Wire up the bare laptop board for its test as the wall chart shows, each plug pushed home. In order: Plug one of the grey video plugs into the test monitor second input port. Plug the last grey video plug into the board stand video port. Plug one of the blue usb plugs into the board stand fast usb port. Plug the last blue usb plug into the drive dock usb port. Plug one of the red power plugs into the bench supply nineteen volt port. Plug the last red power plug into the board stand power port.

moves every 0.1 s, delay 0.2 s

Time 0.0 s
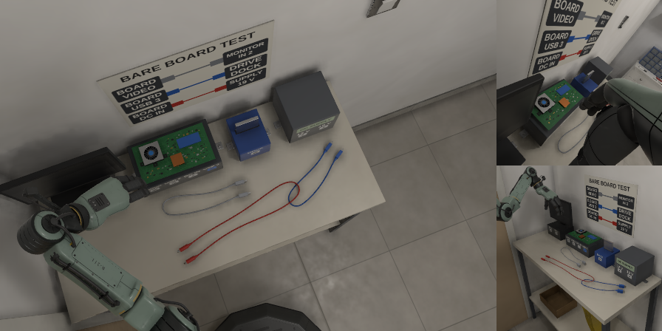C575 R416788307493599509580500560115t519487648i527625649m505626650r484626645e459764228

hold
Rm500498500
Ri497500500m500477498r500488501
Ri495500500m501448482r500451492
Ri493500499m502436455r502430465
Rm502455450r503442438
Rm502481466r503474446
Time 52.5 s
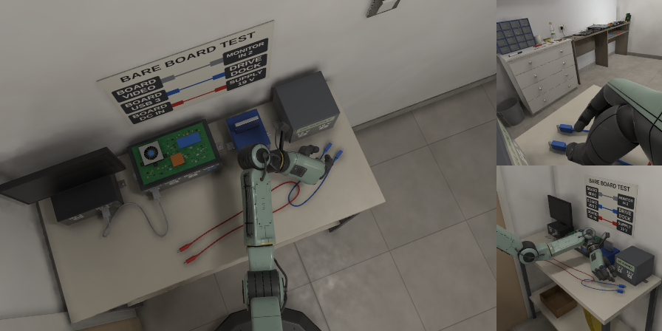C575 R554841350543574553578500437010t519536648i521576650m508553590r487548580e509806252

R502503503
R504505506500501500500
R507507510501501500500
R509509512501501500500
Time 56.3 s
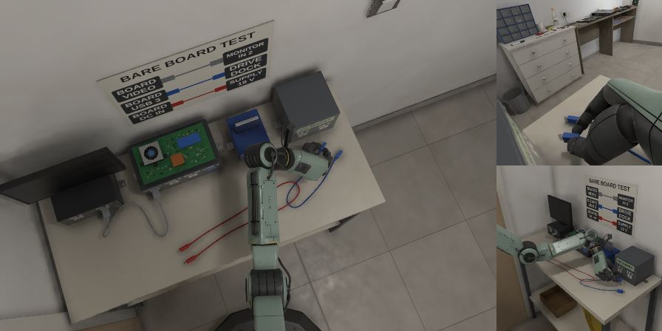C575 R553843354533574559580511441000t520543648i522567650m508554577r487551568e511807251

R475492485506490516500t501514495i502487495
R472492483507488518500
R470494483506488519500
R469496484505488520500t502513496
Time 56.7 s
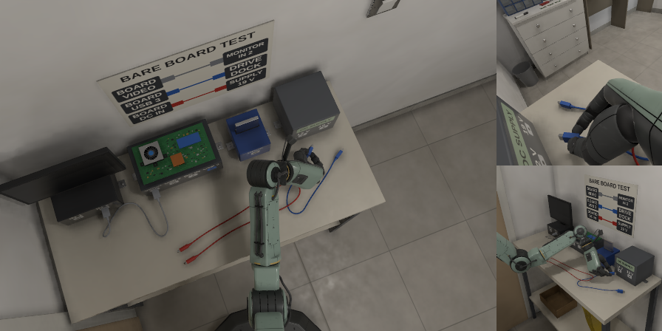C575 R543839349509572568582534454000t520544648i522567650m508554576r487551568e512816239

R469497485504487520500
R469499485503487521500
R469500485503488521500
R468502485502487521500
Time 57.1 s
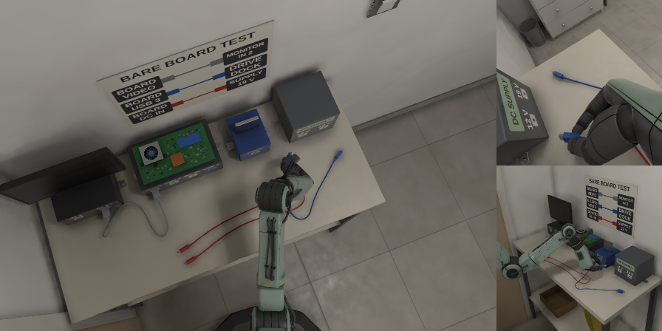C575 R527836341476564573575560472000t520544648i522567650m508554576r487551568e514822229

R468504486500487521500
R467505486499487521500
R467507487498487521500
R467509487497487521500
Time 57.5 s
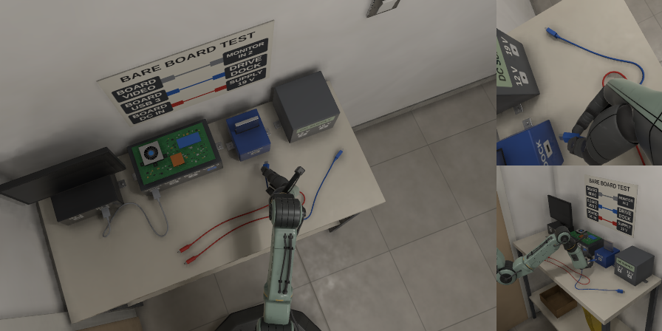C575 R512836334445550567556581486000t520544648i522567650m508554576r487551568e517825222

R467510487497488521500
R466511488496488520500
R468512490495488519500
R472512494495490516500
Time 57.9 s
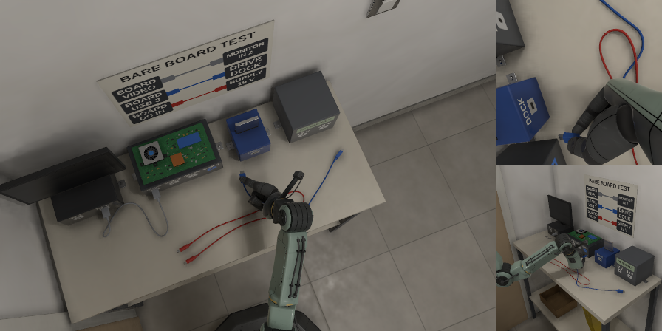C575 R496839328421531553531595492000t520544648i522567650m508554576r487551568e518826218

R478511498496493512500
R484508501497495508500
R492505502498497504500
R497503503t501511496i502489496r500500499
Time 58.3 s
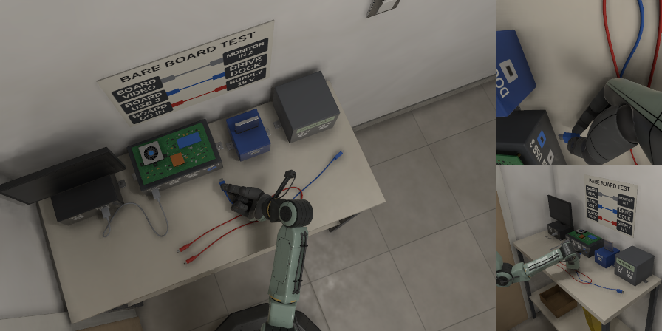C575 R483843324409513539509599488000t520544648i522567650m508554576r487551568e518826219

Rt500507498i501493498m500500499
R499501501500500500500t500505499i501495499
Rm500499500r500500501
R500500500i501494498m500499501
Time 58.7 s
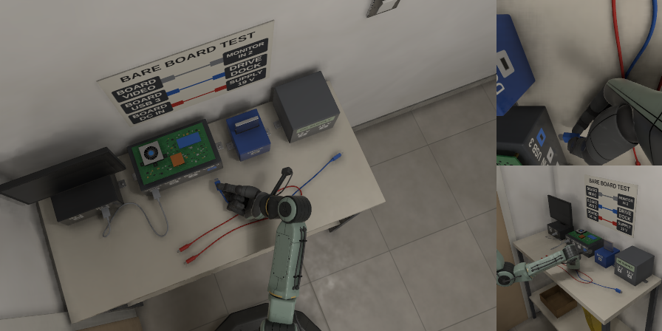C575 R480844325407510536506599487000t520543648i522567650m508555576r487551567e518825220

Rt501507499i501493498
hold
R499500502500500501500
R498500505499501503500
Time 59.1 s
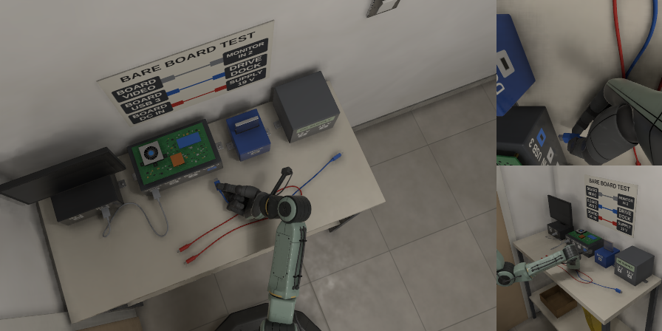C575 R480844325407510536506599487000t519543649i522568650m508554576r487551568e518825220

R497500508498501504500
R497500509498501505500
R496500510498501506500t501508497i501491497
R496501511498501505500t501510497i502489497
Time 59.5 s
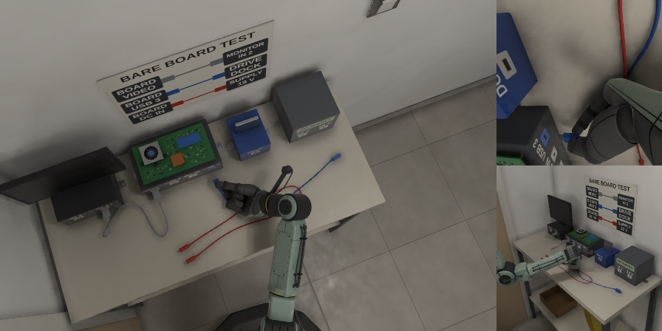C575 R479844327407508537502599485000t519544649i522568650m508554576r487552568e519824222

R496501510499501503500t501511496i502488496
R497501508500500502500t501513496i502486495r500500499
R497501506t501514496i502485495
R497501505t502516495i503484494m500501499
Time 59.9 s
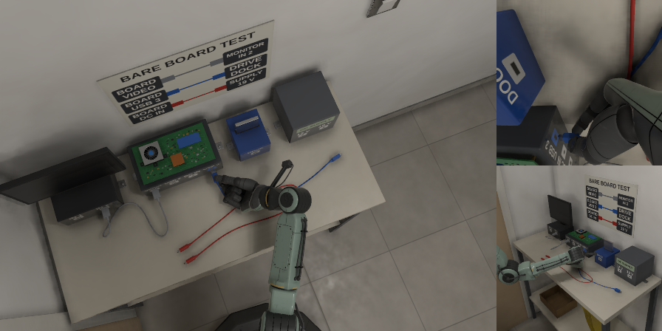C575 R478843331408503539496598482000t519544649i522568651m508554576r487552568e519823226

R498501504i503484494
hold
hold
R498500503501500502500t502518494i503481493
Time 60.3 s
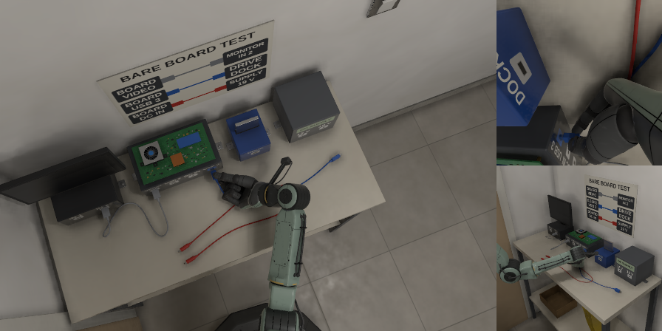C575 R477843333408503538496598481000t519544649i522568650m508554576r487551567e519822228

R498499503500500502500t503522492i504477491
R497499503499500502500t503523491i504476490
R496498504498500502500
R496497505498500502500
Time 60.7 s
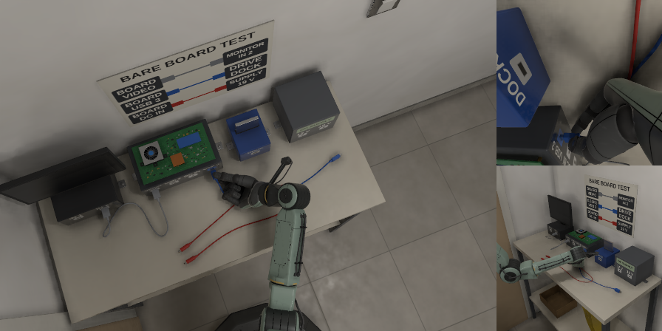C575 R477843333408503538495598480000t519545648i525568651m508555576r487551567e519821229

R496497505498500502500
R495497505498500501500
R495497505
hold
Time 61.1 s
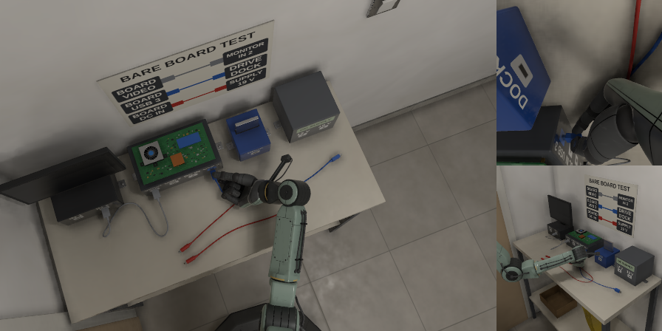C575 R477843334408503539494597476000t516546648i522568651m508555575r487551567e519820231

hold
R495498505500500500500t507525490i505472487
R495497506498500500500t507530487i506467484
R494497508498500499500
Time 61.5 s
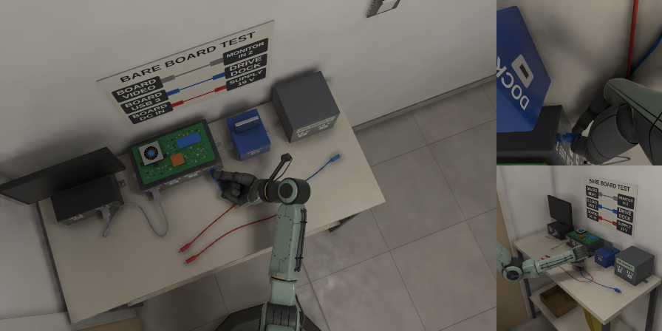C575 R477843334408504538493596474000t516546648i522568651m508555575r487551567e519820231

R493497509498500499500t508530487i506466484
R493496509
R494495507500499500500
R494496506
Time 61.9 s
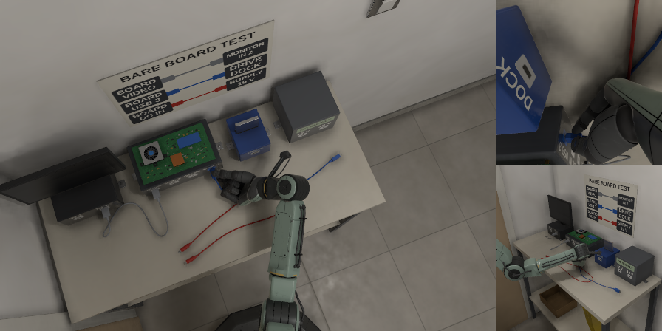C575 R476843335408507538495595470000t515547647i522568651m508555575r487551567e519819234

R494497506501500500500
hold
hold
R495497504t508523491i505471487
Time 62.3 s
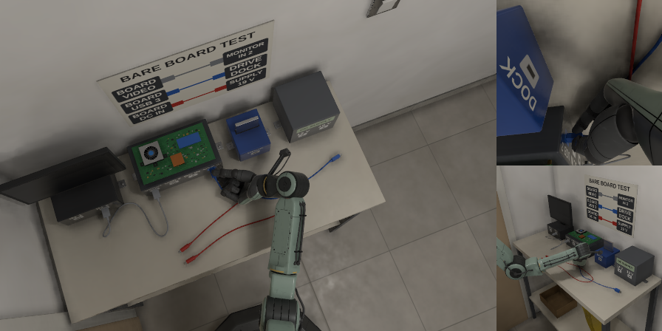C575 R476843336408508538495595469000t514548647i522569651m508555575r487551567e519818235

R496498503t507519493i504475490
R497499502500500500500t506516495i503478492
R499499501t506513496i502481493
R499499500t506512496i502482493
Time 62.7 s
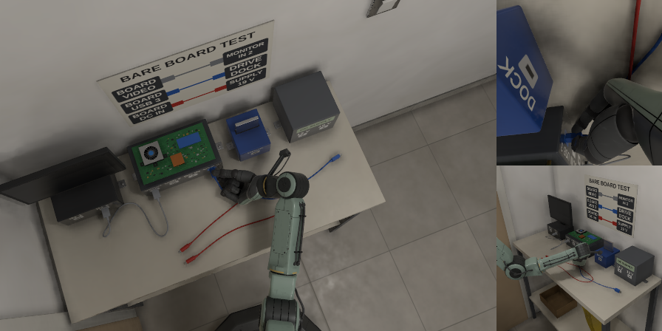C575 R476843335408508538496595469000t515548647i523569651m508555575r487551567e519818235

R499500499t506512496i503484494
Rt505511497i502485495
R500499500500500500500t505511497i502487496
hold
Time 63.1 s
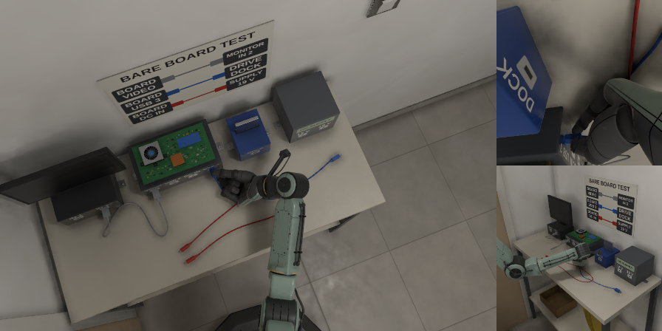C575 R476843335408508538496595469000t515546648i522568651m508555575r487551567e519818235

Ri502488496
Rt503507498i500492497
Rt501502499i500497499
Rt500499500i499500500
Ri501500500
Rt500499500i500501500
hold
Rt501497500i500502499
Rt502493500i499506499m500498503r500499504
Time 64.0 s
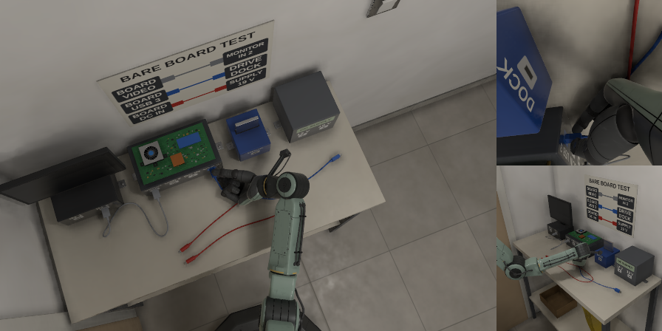C575 R476843335408508538496595469000t515544648i522571651m508555575r487551567e519818235

Rt503494501i499507499m500500505r500499506
Rt503496501i499504500m500499506r500499506
Ri499500500m500497506r500499507
Rm500498506r500499506
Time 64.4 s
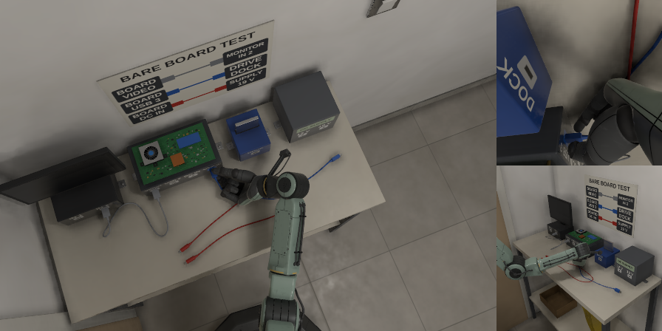C575 R476843335408508538496595469008t517538648i521577650m508554579r487550572e519818235

Rt501500500m500499505r500499505
Ri500499500
Rm499500503r500499501
Rm499501503
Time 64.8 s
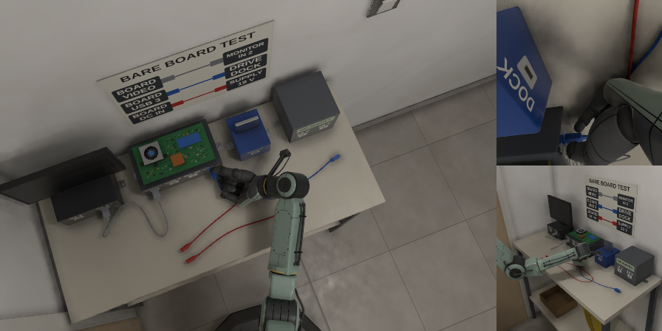C575 R476843335408508538496595469008t519537649i521576650m508551586r487549579e519818235

R502500500m499502503
R505500500m500502503
R509499500
R512498500500500499500m501500500
R515493500501500496500m500500499
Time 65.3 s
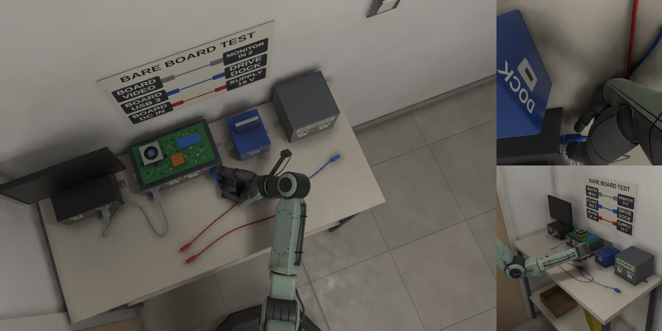C575 R477843335408508538496595469008t519537649i521576650m508553590r487548580e520818235

R517488499503500492500
R518481498504501487500
R518478496505503484500
R521478497506505481500
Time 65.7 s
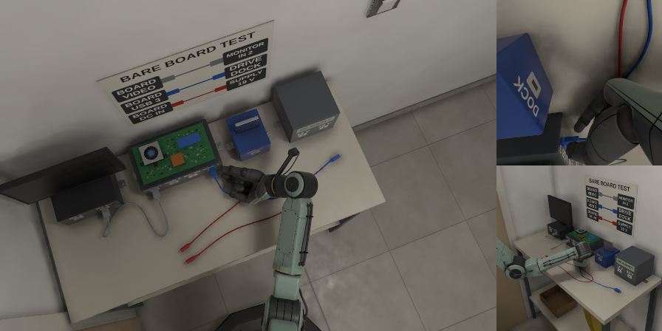C575 R484840335409513538502596471008t519537649i521575650m508553590r487548580e521818235

R524481499506507479500
R527485502505510478500
R530490503504512478500
R531494503503513479500
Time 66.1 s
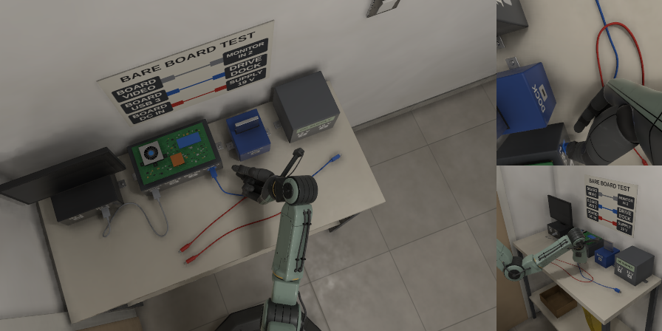C575 R494832335418534547527594478008t519537649i521575650m508553590r487548580e520819233

R531496504502514479500
R530498504501514478500
R530500505500514478500
R530502505499514478500
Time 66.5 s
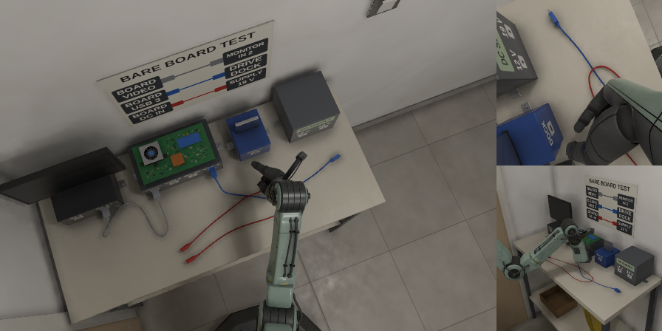C575 R507830336440552560549584476008t519537649i521575650m508553590r487548580e517819233

R530503505498514478500
R530504506496514478500
R530506506495514478500
R531508506495514478500
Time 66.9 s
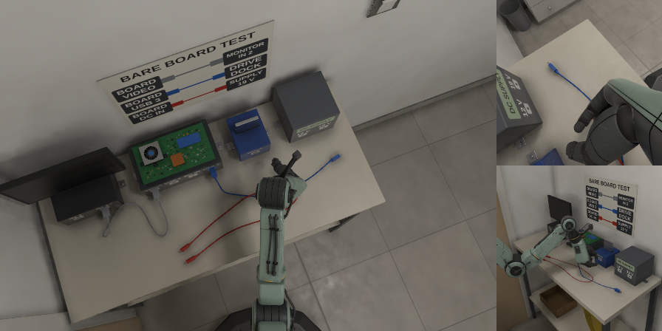C575 R525831339477568569569562462008t519537649i521575650m508553590r487548580e513818235

R530510507494513479500
R529511507493513480500
R528512507492513481500
R525513506492512483500
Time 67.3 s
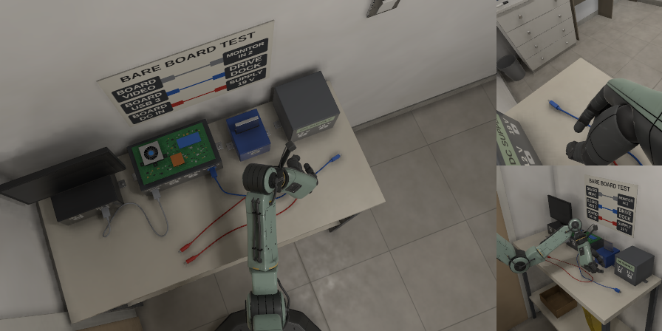C575 R540834342514575564575535443008t519537649i521575650m508553590r487548580e510815240

R522512506493510485500
R517509504494507488500
R511507503496505492500
R506504502498503496500
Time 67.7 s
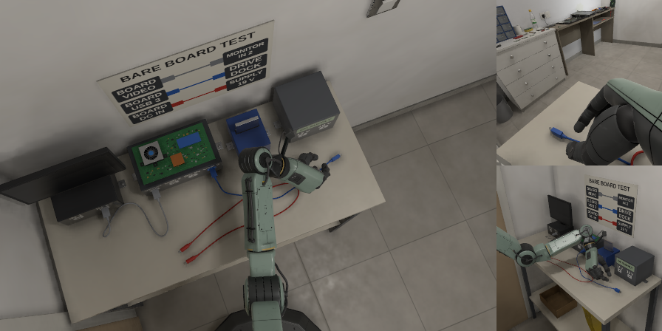C575 R553840344543575550569508428008t519537649i521575650m508553590r487548580e509808250

hold
hold
R502502501500501500500
R506504504500502500500t500498500i500502500
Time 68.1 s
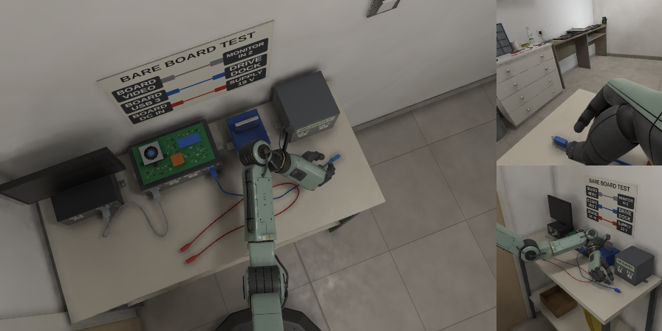C575 R556841345551573545566500425008t519537649i521575650m508553590r487548580e509804254

R510506507500503500500
R512509509500504500500i500501500
R511512508500503501500
R509513506500502501500
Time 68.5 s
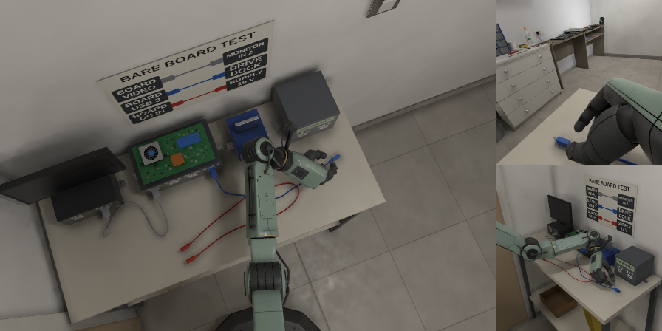C575 R559843346553573544563500423010t519536649i521576650m508553590r487548580e510801257

R505511504
R502509502
R501507500
R500503500
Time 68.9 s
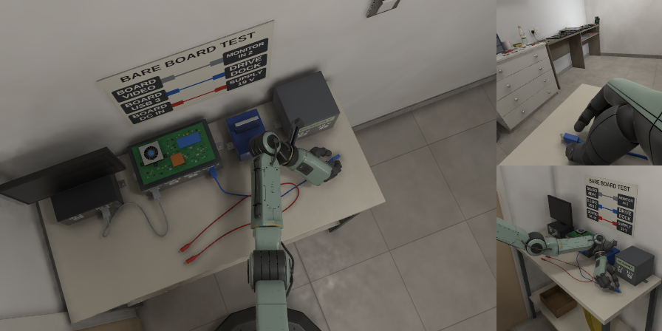C575 R563848349554573542561500421010t519535649i521576650m508553590r487548580e512794263

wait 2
Rt500502500i500498500
Rt500506500i500495500
hold
Rt500505500i501494500
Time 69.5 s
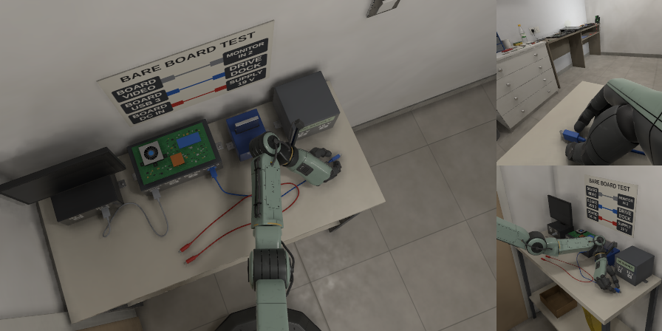C575 R563850349554573542561501421010t520536649i521576650m508553590r487548580e512793264

Rt500505500i501495500
Rt500505500i501495500
Rt499501499i500498499
Rt500506498i501493498m500500498r500500499
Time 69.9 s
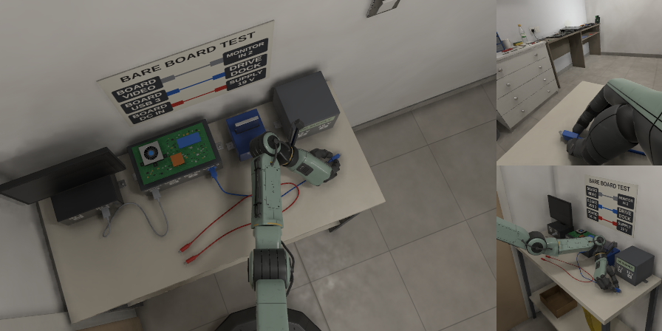C575 R563850349554573542561501421000t520542649i522570651m508553590r487548580e512793264

Rt501511496i502488496m500499496r500500496
Rt500508497i501491497
Rt500506498i501494498m500500496r500500496
Rm500500496r500500497
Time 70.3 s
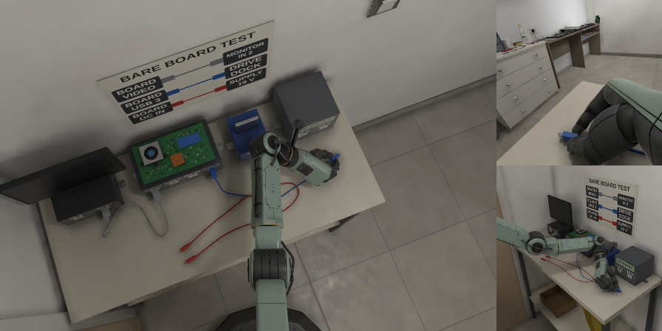C575 R563850349554573542561501421000t520543649i522568650m508553588r487548578e512793264

Rm500500496r500500497
Rm500500496r500501497
hold
Rm500500496r500501497
